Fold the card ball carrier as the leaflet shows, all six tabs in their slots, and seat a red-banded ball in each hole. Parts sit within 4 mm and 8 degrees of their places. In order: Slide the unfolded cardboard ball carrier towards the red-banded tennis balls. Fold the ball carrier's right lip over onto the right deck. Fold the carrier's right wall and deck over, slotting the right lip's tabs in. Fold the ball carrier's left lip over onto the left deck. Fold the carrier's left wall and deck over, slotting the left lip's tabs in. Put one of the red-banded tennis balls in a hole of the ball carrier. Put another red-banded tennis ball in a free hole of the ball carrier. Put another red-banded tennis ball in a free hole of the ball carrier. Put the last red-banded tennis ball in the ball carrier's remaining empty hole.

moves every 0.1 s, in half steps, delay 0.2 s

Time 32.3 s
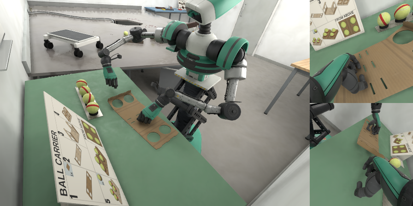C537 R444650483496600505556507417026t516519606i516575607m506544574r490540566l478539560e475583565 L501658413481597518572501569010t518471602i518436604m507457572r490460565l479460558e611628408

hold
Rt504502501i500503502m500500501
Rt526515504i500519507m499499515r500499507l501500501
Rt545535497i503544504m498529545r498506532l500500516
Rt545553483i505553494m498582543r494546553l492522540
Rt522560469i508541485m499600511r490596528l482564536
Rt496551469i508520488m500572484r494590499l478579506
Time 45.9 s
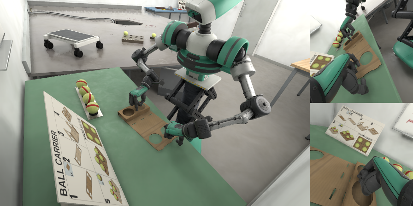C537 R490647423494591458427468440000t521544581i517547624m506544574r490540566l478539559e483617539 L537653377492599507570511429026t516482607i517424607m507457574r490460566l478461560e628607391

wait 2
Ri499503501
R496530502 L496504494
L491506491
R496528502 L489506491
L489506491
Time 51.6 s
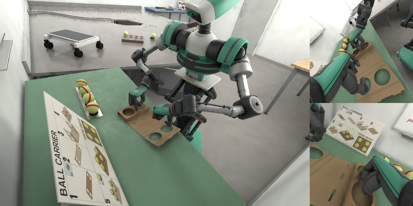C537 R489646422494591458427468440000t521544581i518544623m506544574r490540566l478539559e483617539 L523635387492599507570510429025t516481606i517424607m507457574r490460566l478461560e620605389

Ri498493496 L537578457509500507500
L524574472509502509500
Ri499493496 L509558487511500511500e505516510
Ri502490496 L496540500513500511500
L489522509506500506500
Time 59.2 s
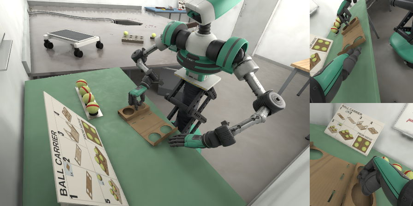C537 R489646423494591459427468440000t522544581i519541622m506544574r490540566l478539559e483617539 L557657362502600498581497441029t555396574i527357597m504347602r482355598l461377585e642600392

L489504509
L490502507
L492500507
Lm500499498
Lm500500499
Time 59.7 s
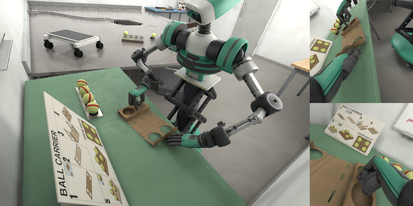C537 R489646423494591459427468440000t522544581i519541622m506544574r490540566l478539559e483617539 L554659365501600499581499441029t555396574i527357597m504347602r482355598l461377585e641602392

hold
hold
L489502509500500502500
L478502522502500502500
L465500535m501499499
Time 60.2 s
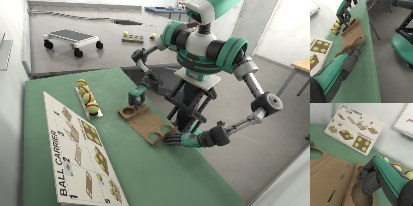C537 R489646423494591459427468440000t522544581i519541622m506544574r490540566l478539559e483617539 L554659365501600499581499441029t555396574i527357597m504347602r482355598l461377585e641602392

L455498544498500498500
L455496544i500501501
L461496537498500496500i500499500m500500501
L472496526m500500501e484500497
L478496522m500499500
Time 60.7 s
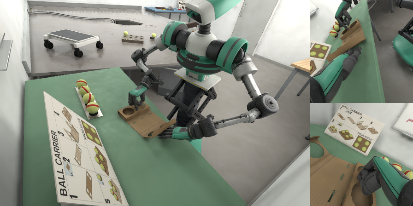C537 R489646423494591459427468440000t522544581i519541622m506544574r490540566l478539559e483617539 L544658376502600498581497441029t555396574i526357597m505347602r482355598l461377585e636606392

L485494513
L489490511
L489486509i501499498
L489484509i501498498
L489484509500502502500i501497496m501494493
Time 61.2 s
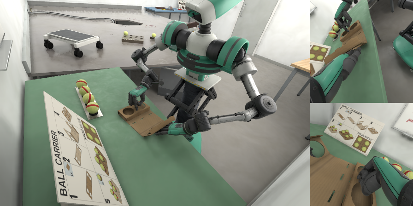C537 R489646423494591459427468440000t522544581i519541621m506544574r490540566l478539559e483616539 L541657379503600498581496441026t555396574i526360601m504351608r482355598l461377585e635605392

L489486509i501494493m501493491r500499499
L489490511502502506500i501493492m501492490
L485496513507502508500i501494493m502492489r500499498
L485502513507502510500i501493493m502491488r500499499
L483508515507502510500i501493492m502490487
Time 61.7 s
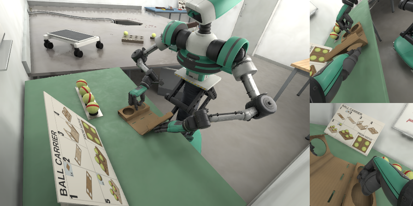C537 R489646423494591459427468440000t522544581i519541621m506544574r490540566l478539559e483616539 L540654380502600498581497441024t555396574i526361601m504353610r482355598l461377585e634605392

L485512515507502510500i501493491m502490486
L485514515507502508500m501490485r500501501
L489512511i501495493m501490485
Li500500501m501492486
L494506504500502498500i500503504m501493488
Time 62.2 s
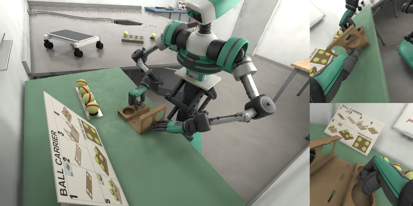C537 R489646423494591459427468440000t522544581i519541621m506544574r490540566l478539559e483616539 L537656383493600504581508441030t555396574i527353592m504349603r482355598l461377585e635607393

Li499504505m501492487
Lm501492490
hold
L494500504m501492492
L492498507m501492492
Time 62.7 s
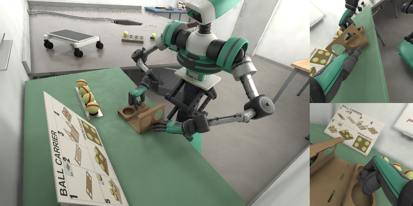C537 R489646423494591459427468440000t522544581i519541621m506544574r490540566l478539559e483616539 L537657383493600504581508441029t555396574i527356596m504348599r482355598l461377585e635608393

Lm501492492
L494498504m501492492
L498490500m501493492
L502476496m501493492
L500456496500500502500m502493492
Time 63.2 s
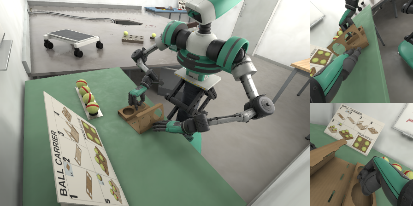C537 R489646423494591459427468440000t522544581i519541621m506544574r490540566l478539559e483616539 L537656383494600504580507441029t555396574i527356596m504347601r482355598l461377585e635607393

L496446500502500504500m501496497
L487458511504502504500m500501503
L478476522506500506500m499505507
L470500528507500508500m499505507
L468520531507500508500m499504505
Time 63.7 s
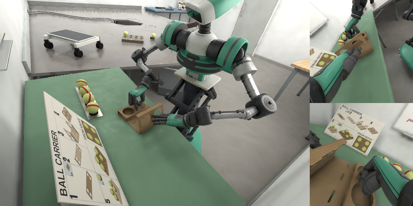C537 R489646423494591459427468440000t522544581i519541621m506544574r490540566l478539559e483616539 L534646386491599506580511441032t555396574i527356596m505343598r482355598l461377585e635606392

L472538526507500510500
L478548522507500510500m499501500
L485548513507500508500
L490542507m500502503
L496526500500500500500m500502503
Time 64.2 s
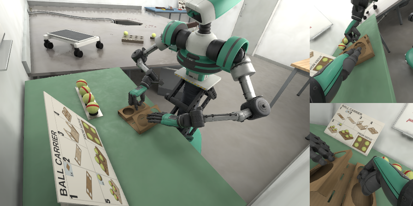C537 R489646423494591459427468440000t522544581i519541621m506544574r490540566l478539559e483616539 L528654392482597513579522442031t555396574i527356596m504345599r482355598l461377585e632612396

L498512498m500504505
Lm500506506
Lm500505506
Lm500506507
hold
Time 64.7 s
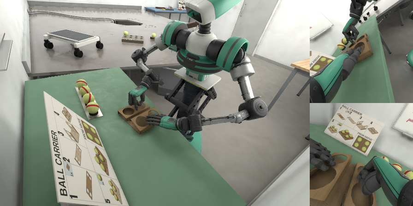C537 R489646423494591459427468440000t522544581i519541621m506544574r490540566l478539559e483616539 L527657393481597514578523442031t555396574i527356596m504344599r482355598l461377585e632613396

L500510496500500500500m500506507
L500522496m499507507
L502526496502500500500m499507508
L504522496
L504514494m500507507
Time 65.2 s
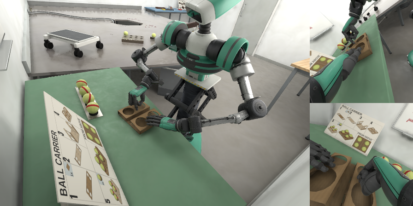C537 R489646423494591459427468440000t522544581i519541621m506544574r490540566l478539559e483616539 L527660393479597515578525442030t555396574i527356596m504346601r482355598l461377585e632614397

L502510496
Lm500509510
L502508496m500508509
hold
R506518504 Lm500510511
R509504507
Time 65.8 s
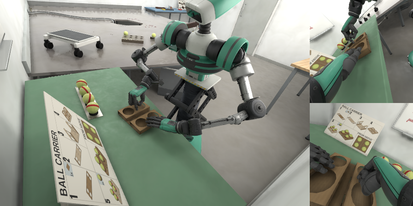C537 R489646423494591459427468440000t522544581i519541621m506544574r490540566l478539559e483616539 L527661393478596515577526443031t555396574i527356596m505344599r482355598l461377585e632615398

R512494503504502498500 Lm499511512
R516486497 Lm499512513
R521484484500502500500i498505503
R524492476i498510505 Lm498513513
R522504474i498508504
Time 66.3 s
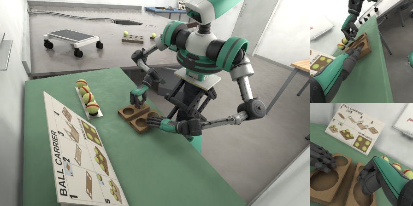C537 R492645423495592461426470440000t521544581i519536619m506544574r490540566l478539559e483617538 L527661393478596515577527443031t555396574i527356596m505345600r482355598l461377585e632615398

R518516479
R513528485i500502501 Lm498513513
R507534491
R504530496
R504520496 Lm498514513
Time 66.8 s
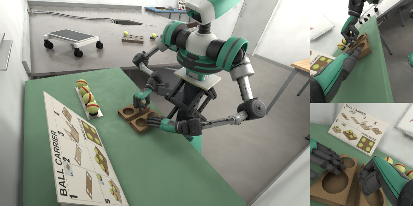C537 R497649418495592461425470440000t522544581i517548624m506544574r490540566l478539559e487621531 L527660393478596516577527442030t555396574i527356596m505345600r482355598l461377585e632615398

R504510494e500500494 Lm498514514
R506506494
R506504494
R506502494 Lm498515514
R506502494
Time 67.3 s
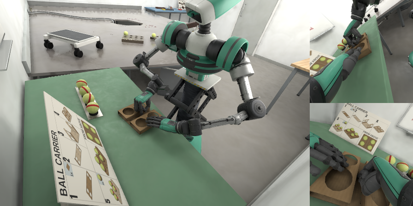C537 R498652417495592461425470440000t521544581i518547624m506544574r490540566l478539559e487622530 L527660393478596516577527442030t555396574i527356596m504346601r482355598l461377585e632615398

R505502492
R505500492
R505500492 Lm499514513
R507500491i499501500
R507500491
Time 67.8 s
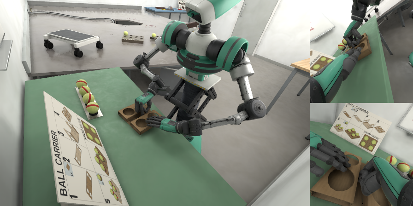C537 R499652415494592461425470441000t522544581i518547624m506544574r490540566l478539559e488622528 L527660393477596516577528443029t555396574i527356596m503347602r482355598l461377585e632615398

R508500493 Lm500513512
Ri499502501
R502500498 Lm501511511
R496500502
R490498507 Lm501511510
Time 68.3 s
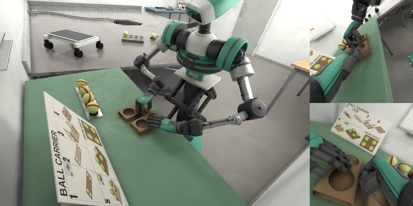C537 R500652414494592461425470441000t521544581i517548625m506544574r490540566l478539559e489623528 L527660392477596516577528443029t555396574i527356596m503348604r482355598l461377585e632615398

R487496511i500499500 Lm501511510
R489498511i500499500 Lm501511510
Lm501510510
R498500500
hold
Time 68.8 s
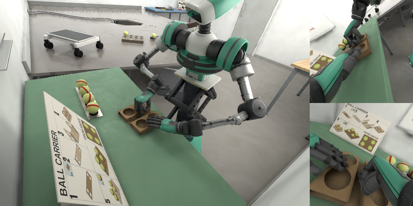C537 R498651417495592461426470440000t522544581i517548625m506544574r490540566l478539559e488622530 L527660392477596516577528443029t555396574i527356596m504348603r482355598l461377585e632615398

Lm501510509
hold
R500496500 L502502502e499490490
R500480500 L502472502m501510510
R500460500e487488493 L506442496m501510510
R500442500e485482489 L522430476m501507506
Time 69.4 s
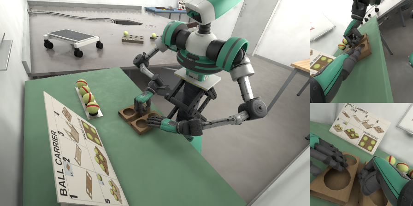C537 R498650417495592461425470440000t522544581i517548625m506544574r490540566l478539559e487622530 L527658393478596516578527443027t555396574i527356596m504352607r482355598l461377585e633614397

R494436504500502500500e485482491 L543434463500498494500m500493493
R471430518494512494500e485482509 L554444470503488488500m500491491
R446434534487522489500e482482531 L555452484507480481500m499491491
R428454550485526487500e484482555 L554456494510476479500
R418476558487526489500e487480569 L554458494510474477500
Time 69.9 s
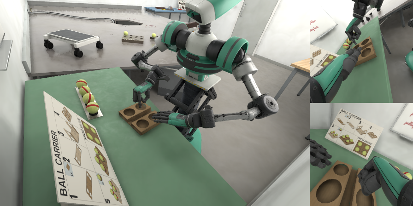C537 R492633420495590457420471448000t522544581i517548625m506544574r490540566l478539559e483617532 L538642386485598515584521450028t555396574i527356596m505349604r482355598l461377585e641603393

R414490561487524489500e492474577 L556460494508474477500
R413494563487524489500e494468579 L556464494510476477500
R413494563487524489500e494464577 L556468494510476479500
R413496563489524491500e496460573 L556474496510474479500
R415496565489522491500 L558478498508474477500
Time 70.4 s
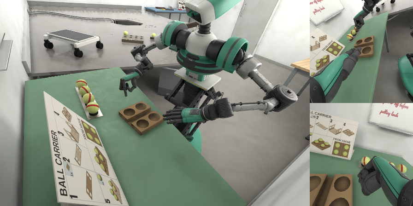C537 R472629434494585448408474469000t522544581i517548625m506544574r490540566l478539559e481612548 L551633385499598522595508470029t555396574i527356596m504347602r482355598l461377585e651592393

R415496565489522491500 L552482498508478479500
R415498565489522491500 L532490500505488488500
R415498565489520491500
R415496565489520491500
R415496567489520491500e503434544 L500500498500500500500
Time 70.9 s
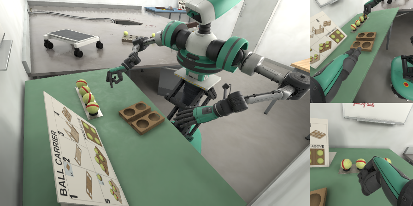C537 R447628452490580441402482492000t522544581i517548625m506544574r490540566l478539559e481597568 L564628384509596528599494487029t555396574i527356596m504347602r482355598l461377585e661575395

R417498567489520491500e503432536
R417498567489520493500 L500500500
R417498569489520493500
R417498569491518493500
R417498567491518493500
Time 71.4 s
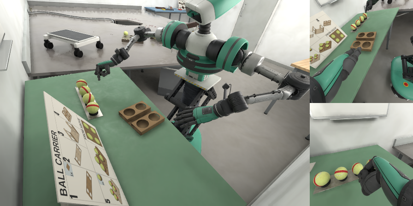C537 R424628470485575435401490511000t522544581i517548625m506544574r490540566l478539559e482580578 L564628384509596528599494487029t555396574i527356596m504347602r482355598l461377585e660576395

R417500567491518491500
R419500568491518491500
R427498564491516493500
R457498539496510496500
hold
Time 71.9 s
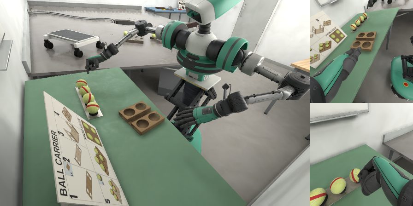C537 R402628487481571432404500527000t522544581i517548625m506544574r490540566l478539559e483572580 L563628384509596528599494487029t555396574i527356596m504347602r482355598l461377585e660576395

R500500500
hold
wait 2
L500498502
L502498502
hold
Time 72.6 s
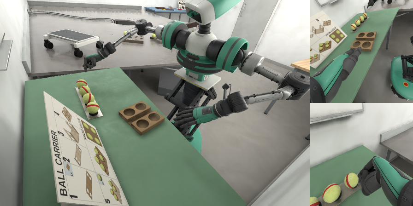C537 R401628489480571432404500528000t522544581i517548625m506544574r490540566l478539559e483572580 L563628384509596528599494487029t555396574i527356596m504347602r482355598l461377585e660576395

hold
hold
Rt499500503i500504501m500500501
Rt498497519i499519504m499501513
Rt496478539i500539504m499515536
Rt495455538i505545499m500546546l501500500
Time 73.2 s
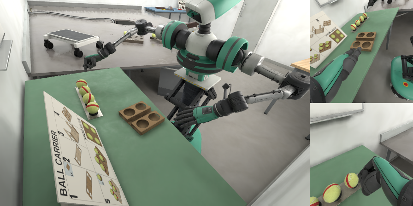C537 R401628489480571432404500528000t521544583i517551625m506544575r490540566l478539559e483572580 L564628384509596528599494487029t555396574i527356596m504347602r482355598l461377585e661575395

Rt496452521i506532497m501558533
Rt498466503i504520496m501538512
Rt499484498i503509498m501521501
hold
hold
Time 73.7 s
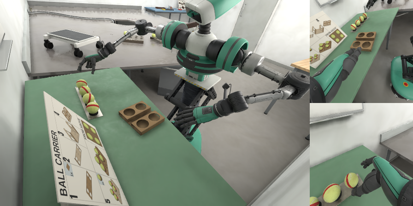C537 R401628489480571432404500528094t515492624i522604625m506599626r490540566l478539559e483572580 L564628384509596528599494487029t555396574i527356596m504347602r482355598l461377585e661575395

R498502496t500501500i500498500m500501499
R490526479t500506501i500492501m500494500
R485552457t500511501i500487501m500488500
R480566445t500515501i500487500m500488500
R480562445t500513500i500488500m500488500
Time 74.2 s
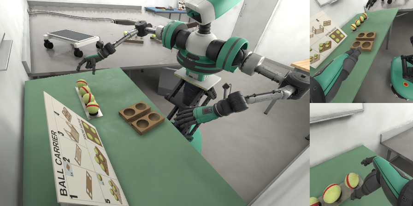C537 R399632486480571432404500528093t515493624i523599625m506602625r490540566l478539559e482583577 L564628384509596528599494487029t555396574i527356596m504347602r482355598l461377585e661575395

R487544461t500512500i500488500m500488500
R494524476t500513500i500488500m500488500
Rt500513500i500488500m500488500
Rt500502500i500499500m500499500
R502506498t501509499i499497499m500497499r500500498l500500499
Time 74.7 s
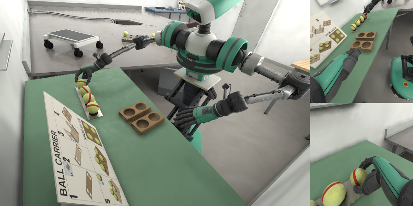C537 R395642476480571432404500528058t515510624i524582625m506585625r490540566l478539559e481597568 L564628384509596528599494487029t555396574i527356596m504347602r482355598l461377585e661575395

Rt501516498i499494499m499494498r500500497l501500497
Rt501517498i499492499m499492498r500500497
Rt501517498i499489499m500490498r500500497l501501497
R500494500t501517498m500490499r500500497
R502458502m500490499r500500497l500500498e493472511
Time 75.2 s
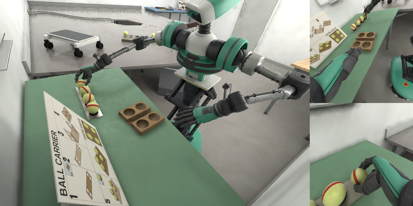C537 R396643475480571432404500528053t515514624i523581625m506583625r490540563l479539557e481598568 L564628384509596528599494487029t555396574i527356596m504347602r482355598l461377585e661575395

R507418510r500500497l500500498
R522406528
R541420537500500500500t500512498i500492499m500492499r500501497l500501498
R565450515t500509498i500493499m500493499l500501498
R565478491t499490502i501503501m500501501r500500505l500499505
